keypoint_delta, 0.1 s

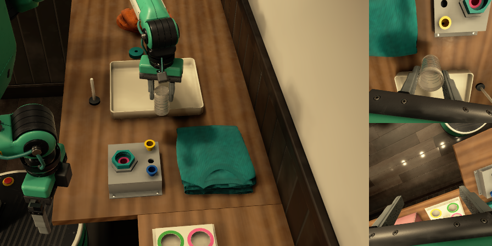R -236 810 558, 0 100 0, 11 0 99, 110. L -35 913 991, 0 100 0, -99 0 12, 42. Base. Camera 1077, 2 72 70, 100 -3 0

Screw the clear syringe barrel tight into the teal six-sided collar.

R500500500500500500500500500 L470498456505500489494500509 B500500500
